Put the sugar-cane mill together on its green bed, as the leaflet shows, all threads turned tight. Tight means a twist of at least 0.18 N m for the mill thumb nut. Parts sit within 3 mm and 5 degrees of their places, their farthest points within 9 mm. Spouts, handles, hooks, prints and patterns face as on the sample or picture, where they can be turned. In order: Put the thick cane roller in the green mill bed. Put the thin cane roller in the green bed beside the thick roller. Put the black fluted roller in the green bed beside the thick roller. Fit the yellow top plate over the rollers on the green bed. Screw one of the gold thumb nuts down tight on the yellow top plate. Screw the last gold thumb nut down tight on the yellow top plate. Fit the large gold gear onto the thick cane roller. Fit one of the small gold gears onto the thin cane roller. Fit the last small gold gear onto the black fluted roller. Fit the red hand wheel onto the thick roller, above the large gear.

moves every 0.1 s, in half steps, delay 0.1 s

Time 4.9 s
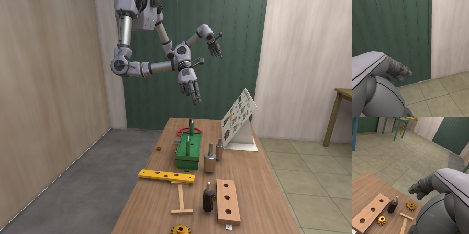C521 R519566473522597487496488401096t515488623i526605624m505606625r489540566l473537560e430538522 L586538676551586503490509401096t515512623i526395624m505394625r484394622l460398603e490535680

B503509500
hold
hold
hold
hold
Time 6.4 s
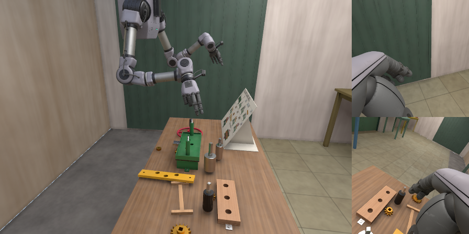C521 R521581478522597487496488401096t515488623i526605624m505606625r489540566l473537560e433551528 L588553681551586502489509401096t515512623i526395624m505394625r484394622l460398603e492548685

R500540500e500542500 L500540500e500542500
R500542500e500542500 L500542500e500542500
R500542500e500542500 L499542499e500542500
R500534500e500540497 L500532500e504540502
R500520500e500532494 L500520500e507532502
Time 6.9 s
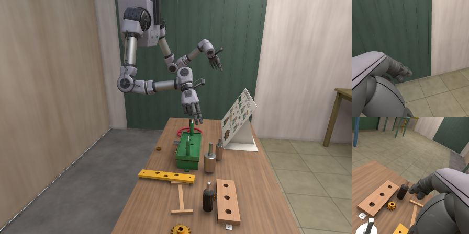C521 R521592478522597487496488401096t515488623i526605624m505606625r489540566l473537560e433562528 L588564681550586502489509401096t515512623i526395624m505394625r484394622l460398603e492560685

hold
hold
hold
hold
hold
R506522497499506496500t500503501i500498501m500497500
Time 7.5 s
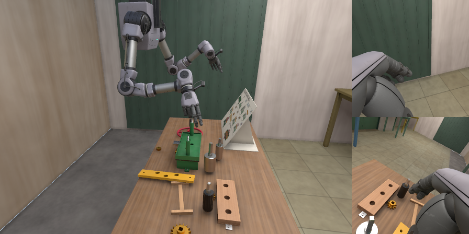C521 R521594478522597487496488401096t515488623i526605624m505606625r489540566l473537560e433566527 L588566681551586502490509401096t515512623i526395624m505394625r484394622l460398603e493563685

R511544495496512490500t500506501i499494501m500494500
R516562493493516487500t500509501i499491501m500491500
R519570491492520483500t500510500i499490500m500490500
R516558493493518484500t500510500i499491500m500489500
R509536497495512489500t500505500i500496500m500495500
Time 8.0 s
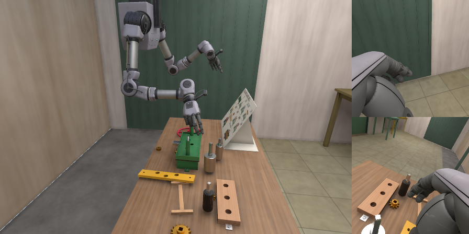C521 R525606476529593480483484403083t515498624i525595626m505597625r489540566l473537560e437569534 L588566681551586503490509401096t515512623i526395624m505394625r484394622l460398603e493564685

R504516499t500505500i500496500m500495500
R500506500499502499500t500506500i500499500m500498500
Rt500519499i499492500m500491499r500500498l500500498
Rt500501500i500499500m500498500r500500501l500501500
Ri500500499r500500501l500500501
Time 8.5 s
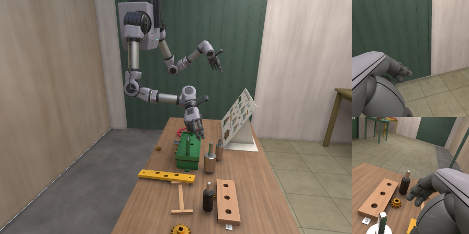C521 R526611475533591476477483404061t515511624i524588626m505587625r489540565l473537559e439569536 L588566681551586502489509401096t515512623i526395624m505394625r484394622l460398603e493564685

Rl500500501
R503506497
R510528493
R519550491t500499500i500500501
R526566490
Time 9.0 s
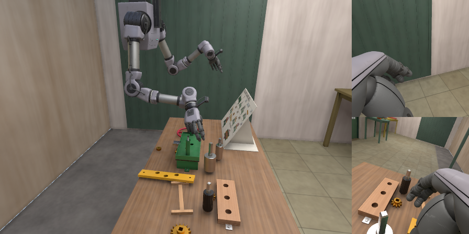C521 R527613474533591476477483404065t515507624i524587625m505587625r489540566l473538560e440569536 L588566681551586502489509401096t515512623i526395624m505394625r484394622l460398603e493564685

R526570487500502500500
R522562488
R519550491
R517546492
R516542491t500503500i500499500m500498500
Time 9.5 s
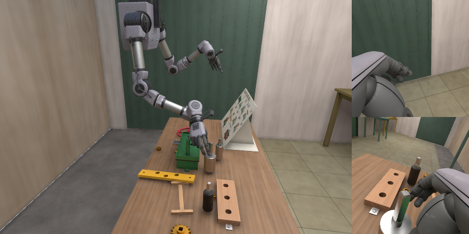C521 R533629471532591475476483404066t515506624i524587626m505587625r489540566l473538560e451569537 L588566681551586503490509401096t515512623i526395624m505394625r484394622l460398603e493564685

R514540492t500505500i500497500m500495500
R511532495t500505500i500497500m500495500
R506516497t500505500i500496500m500495500
R501504499t500504500i500496500m500495500
Rt500499500i500496500m500495500
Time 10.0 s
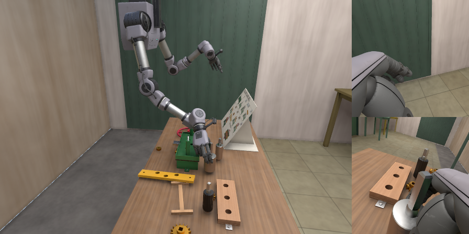C521 R537639469532591475476483404056t515511624i524584626m505582625r489540566l473538560e460568536 L588566681551586502489509401096t515512623i526395624m505394625r484394622l460398603e493564685

Rt500499500i500496500m500499500
Ri500495500m500501500
Ri500495500
Rt500511499i500495499m500494499r500500499l500500499
Rt502528496i499487498m500486497r500500497l500500498
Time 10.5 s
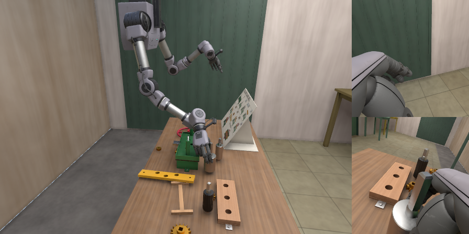C521 R537639469532591475476483404054t515510624i523579626m505580626r489540566l473538560e460568536 L588566681551586502489509401096t515512623i526395624m505394625r484394622l460398603e493564685

Rt503541489i498480496m500480494l500500497
Rt503542487i498478495m500480493r500500497
Rt504543486i498476494m500477492r500500497l500500498
Rr500500497l500500498
Rr500500497l500500498
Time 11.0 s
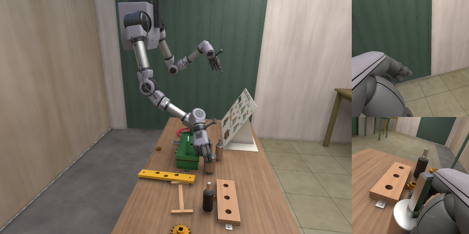C521 R537639469532591476476483404048t514514624i523578625m505578625r489540562l473538556e460568536 L588566681551586502489509401096t515512623i526395624m505394625r484394622l460398603e493564685

Rr500501497l500500498
hold
Rr500501498l500501498
R500496500
R501480501500498500500
R504458504500492500500m500477493r500501499l500501499
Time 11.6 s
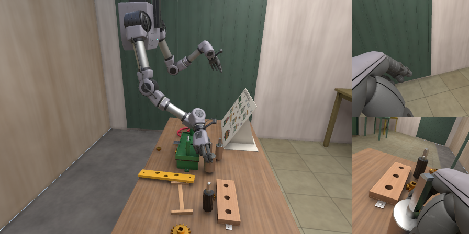C521 R537639469532591476476483404048t514514624i523578625m505578625r488541557l473539553e459568536 L588566681551586502489509401096t515512623i526395624m505394625r484394622l460398603e493564685

R511434509499480501500
R513416520501470501500
R509416538501466501500t508544486i498478495r500501499l500501499
R500426550501464501500
R492432559501462501500
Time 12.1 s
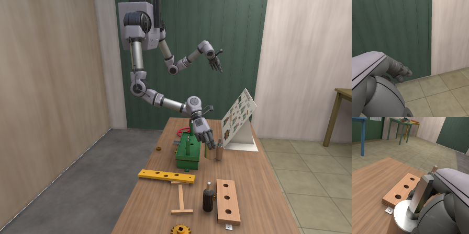C521 R538623477535592485499484401048t513514625i523577625m505577626r488543556l472540551e448569537 L588566681550586502489509401096t515512623i526395624m505394625r484394622l460398603e493563685

R481438562501462501500
R470450564501464501500
R460462562501464501500
R450472561501464501500
R444484558500462503500
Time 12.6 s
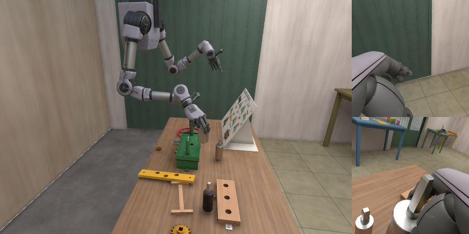C521 R532612493536593497530486406048t514513625i523577625m505577626r488543556l472540551e428569541 L588566681550586502489509401096t515512623i526395624m505394625r484394622l460398603e493563685

R446504551499464501500
R456516538500470500500
R472524523503476500500
R488520508501484501500
R497508500
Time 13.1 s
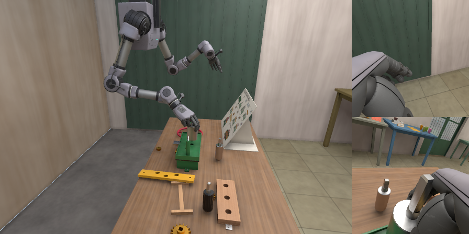C521 R518616506533594508558487420048t514513625i523577625m505577626r488543556l472540551e410564543 L588566681550586503489509401096t515512623i526395624m505394625r484394622l460398603e493563685

hold
hold
hold
hold
hold
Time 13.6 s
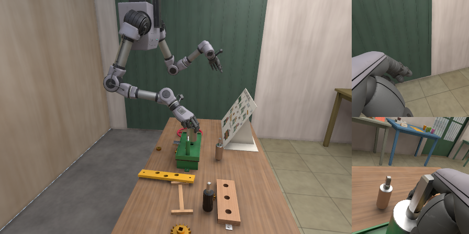C521 R518617506532594508559487421048t514513625i523577625m505577626r488543556l472540551e410564543 L588566681550586502489509401096t515512623i526395624m505394625r484394622l460398603e493564685

R502492496t507544485
R503492494
hold
hold
hold
hold
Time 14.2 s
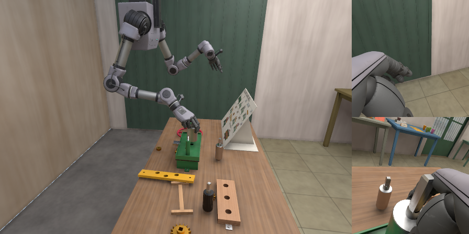C521 R518617506532594508559487421048t516513625i523577625m505577626r488543556l472540551e410564542 L588566681550586503489509401096t515512623i526395624m505394625r484394622l460398603e493564685

R496496498500500497500
R493500498500502494500
R496502498
R501502499
R503502497
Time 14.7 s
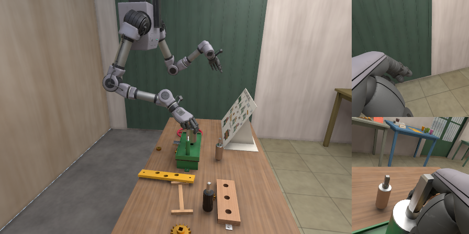C521 R518619506535593508558485420048t516513625i523577625m505577626r488543556l472540551e409563543 L588566681550586502489509401096t515512623i526395624m505394625r484394622l460398603e493564685

R500504497
R499504499
R501504499
R501504499
R500504497
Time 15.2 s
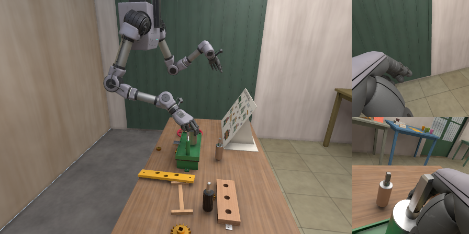C521 R518622506535593508558485420048t516513625i523577625m505577626r488543556l472540551e410564543 L588566681550586503489509401096t515512623i526395624m505394625r484394622l460398603e493564685

R499504499
R499504499
R500504497
R500504497
R499506499
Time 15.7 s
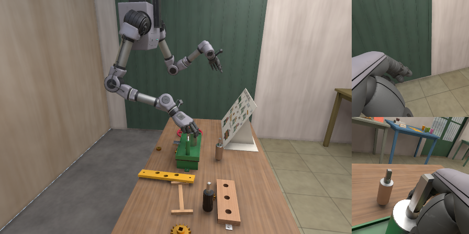C521 R518624506535593508558485420048t516513625i523577625m505577626r488543556l472540551e411564544 L588566681550586502489509401096t515512623i526395624m505394625r484394622l460398603e493564685

R499492499
hold
hold
Rt504544486
hold
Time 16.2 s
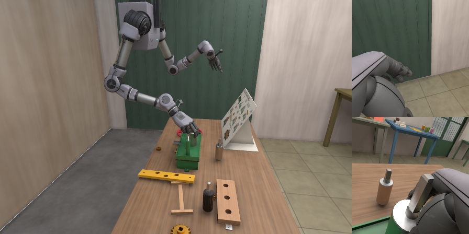C521 R518624506535593508558485420048t516513625i523577625m505577626r488543556l472540551e411564544 L588566681550586502489509401096t515512623i526395624m505394625r484394622l460398603e493564685

hold
R501502499t502524496i499489498m500489497
Rt501500500i500500501m500499500
Rt501500500i500501500m500501500
Rt501500500i500501500
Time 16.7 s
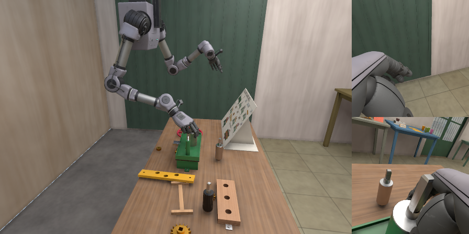C521 R518624505535593508558485420050t515511625i523577626m505577626r488543556l472540551e411564544 L588566681551586502489509401096t515512623i526395624m505394625r484394622l460398603e493563685

Rm500501500
Rt500501500i500501500m500501500
Rt500497500i500505500m500505500
Rt500495500i501508500m500507500r500498505l500499504
Ri501508500m500508500r500499505l501497505
Rt499499500i500504500m500504500r500499505l501498506
Rr500499505l500499504
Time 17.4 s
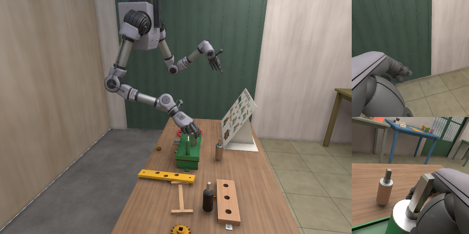C521 R518624505535593508558485420065t516506625i524586626m505585626r488542559l473539554e411564544 L588566681551586502489509401096t515512623i526395624m505394625r484394622l460398603e493564685

Rt500502500i500499500r500499505l500500503
Rr500499504l500500502
Rt500501500
R499500501
R497500503
hold
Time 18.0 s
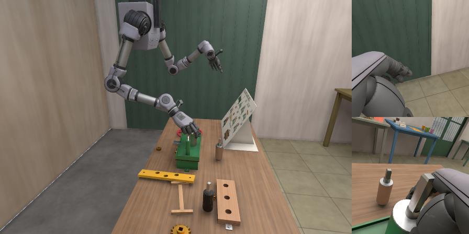C521 R518625506535593508558485420064t515507625i524586626m505587626r489540566l473538559e411564544 L588566681551586502489509401096t515512623i526395624m505394625r484394622l460398603e493564685

hold
hold
R494484497
R490468495
R486458494
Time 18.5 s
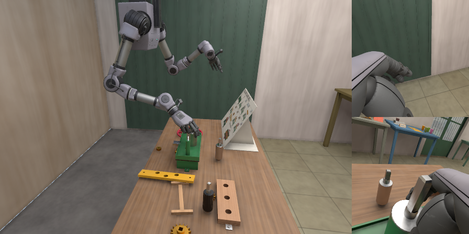C521 R517622505535593508558485420064t515507625i524586626m505587626r489540566l473538559e410564543 L588566681551586502489509401096t515512623i526395624m505394625r484394622l460398603e493564685

R486456494
R485452492500494503500
R485446492498486504500t500501500m500498500
R485432487497478508500t500504500i500496500m500495500
R486422483497472511500m500495500
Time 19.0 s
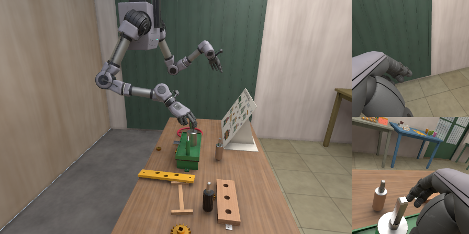C521 R512609504532594510564486424063t515507625i524586626m505586626r489540566l473538559e402558535 L588566681550586502489509401096t515512623i526395624m505394625r484394622l460398603e493563685

R503422480495468510500t500504500i500496500m500495500
R522430479495466510500t500504500i500496500
R549460479494468511500t500504500
R570492481494468511500t500509499i500496499m500494498r500500499l500500499
R581514487493468510500t500500499i500499500m500499500r500499500l500500501
